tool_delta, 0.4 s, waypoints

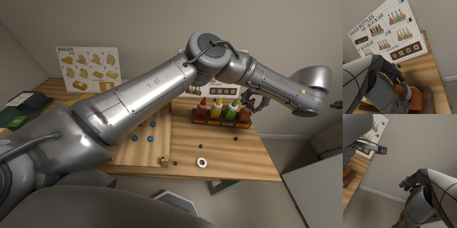R 570 286 234, 0 100 0, 33 0 94, 104, tips 9 -10 133, 25 112 135, 6 113 135, -11 113 131. L 389 401 404, 0 100 0, 36 0 -93, 44, tips 14 -20 134, 26 -80 136, 7 -81 135, -11 -44 71. Base. Camera 533, 0 75 66, 100 0 0

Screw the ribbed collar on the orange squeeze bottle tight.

R500500500m500500500 L500500500500500503491t501495500i500506500m500504500r500500500 B500500500
